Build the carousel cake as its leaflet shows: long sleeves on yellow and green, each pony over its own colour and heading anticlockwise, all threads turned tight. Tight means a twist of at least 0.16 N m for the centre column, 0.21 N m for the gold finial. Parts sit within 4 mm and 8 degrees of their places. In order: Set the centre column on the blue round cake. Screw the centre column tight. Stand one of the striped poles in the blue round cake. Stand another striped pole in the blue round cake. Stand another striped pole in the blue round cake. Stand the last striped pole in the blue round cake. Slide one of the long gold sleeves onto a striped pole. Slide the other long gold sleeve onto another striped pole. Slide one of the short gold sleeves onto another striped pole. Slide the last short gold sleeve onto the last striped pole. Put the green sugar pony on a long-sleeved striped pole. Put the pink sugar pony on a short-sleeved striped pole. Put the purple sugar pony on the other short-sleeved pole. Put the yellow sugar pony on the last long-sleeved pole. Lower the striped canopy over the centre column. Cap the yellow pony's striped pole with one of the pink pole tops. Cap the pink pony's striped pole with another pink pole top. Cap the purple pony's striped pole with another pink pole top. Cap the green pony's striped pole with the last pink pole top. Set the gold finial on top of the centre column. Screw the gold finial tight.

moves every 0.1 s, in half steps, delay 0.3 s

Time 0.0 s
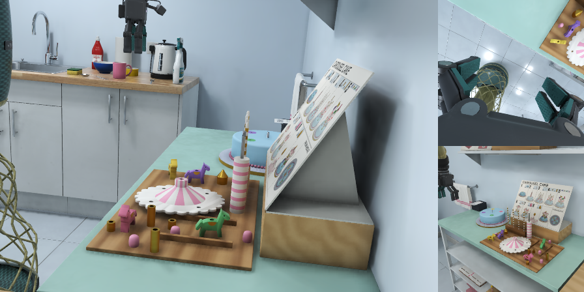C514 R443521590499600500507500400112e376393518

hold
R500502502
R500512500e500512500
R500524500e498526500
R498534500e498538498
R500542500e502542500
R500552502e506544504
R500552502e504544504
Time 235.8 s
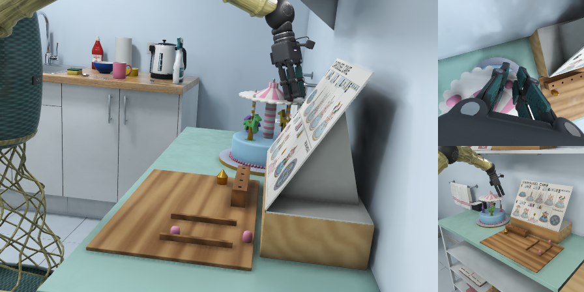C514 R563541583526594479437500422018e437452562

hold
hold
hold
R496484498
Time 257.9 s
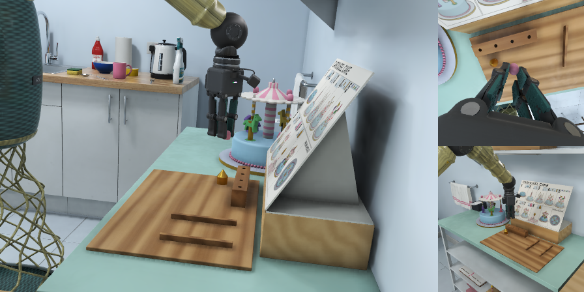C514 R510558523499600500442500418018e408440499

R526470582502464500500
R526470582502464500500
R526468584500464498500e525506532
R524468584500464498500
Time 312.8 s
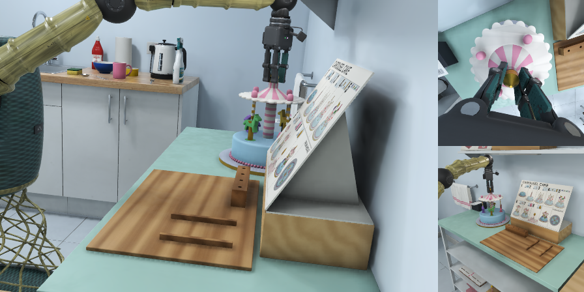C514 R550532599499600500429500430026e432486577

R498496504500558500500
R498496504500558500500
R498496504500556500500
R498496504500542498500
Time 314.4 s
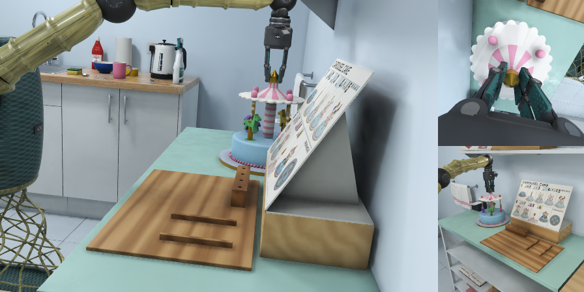C514 R549532600499600500402500521026e431485583

R500496504500524500500
R500496504500544500500
R500496504500554500500
R498496502500558500500
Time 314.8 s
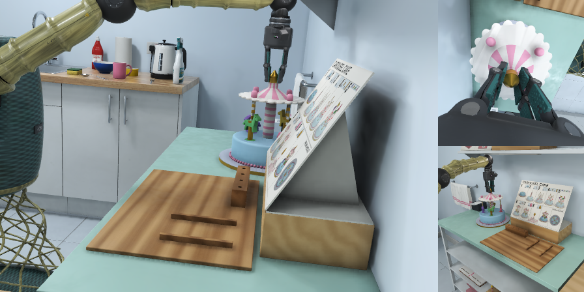C514 R549532600499600500403499526026e431486583

R498496502500556500500
R498496502500554500500
R498496502500548500500
R498496504500538500500
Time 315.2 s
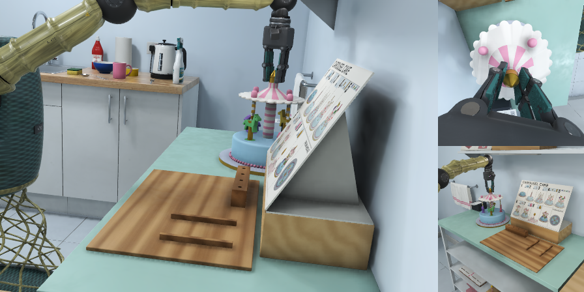C514 R550532600499600500419499559026e431486585

R498496504500522498500
hold
hold
hold
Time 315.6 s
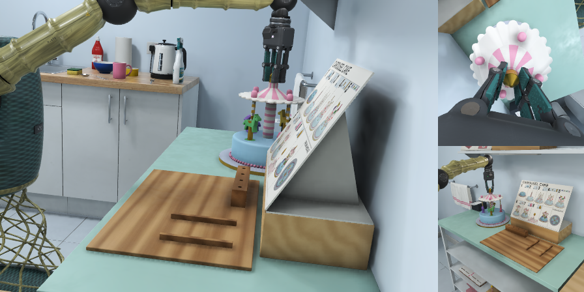C514 R550532600499600500440499580026e431487587

R500496502500502500540
R500496502500502500540
R498496504500502500540
R498498502500502500540
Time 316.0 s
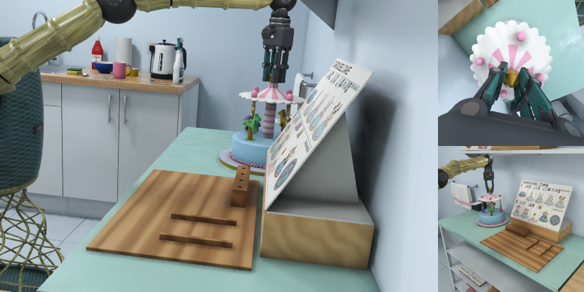C514 R550532600499600500441500581025e430486587

R498498502500500500540
R500498502500500500540
hold
hold
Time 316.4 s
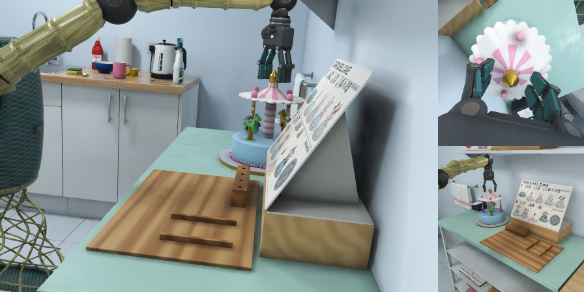C514 R549532600499600500442499582083e430486587

R498498502500500494500
R494500502498500484500
R486496502496496476500e440428517
R480484502494488474500e426420511
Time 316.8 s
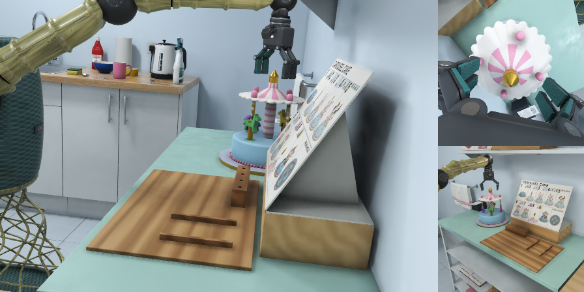C514 R550532600501600500443500582112e429485587

R470470501494480476500e424420495
R456458505494472484500e424424487
R438456509496468494500e428434485
R420466512496466504500
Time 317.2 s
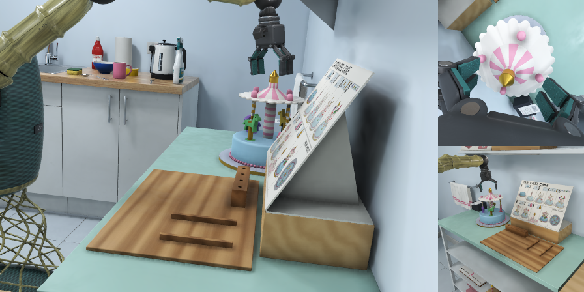C514 R547530600516599497439512578112e419473590

R410476512496466512500
R408476512496466514500
R414478512496468512500
R422480511496472512500
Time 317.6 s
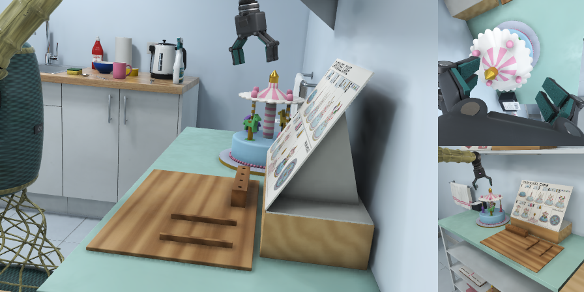C514 R532522602520598499422517560112e403458587

R438484507496478510500
R458488505498484508500e478484484
R476494502498490506500e492492486
hold
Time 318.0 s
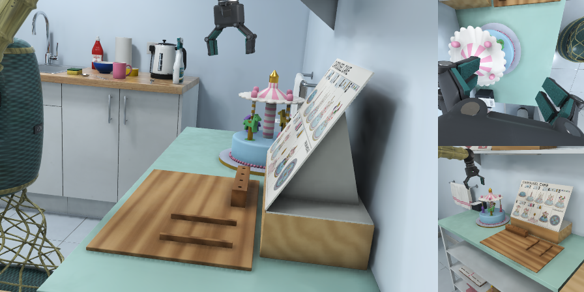C514 R514518605513599499409512540112e389449584

R500500500
hold
hold
hold
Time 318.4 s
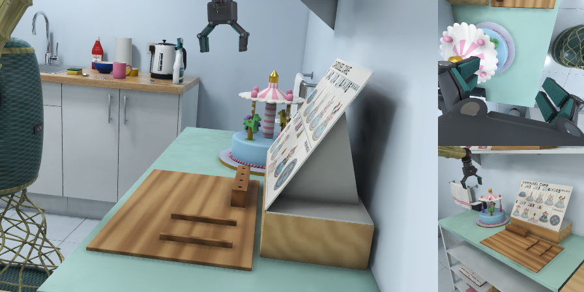C514 R509517605510599499407510534112e386446582

hold
R500500500
hold
hold
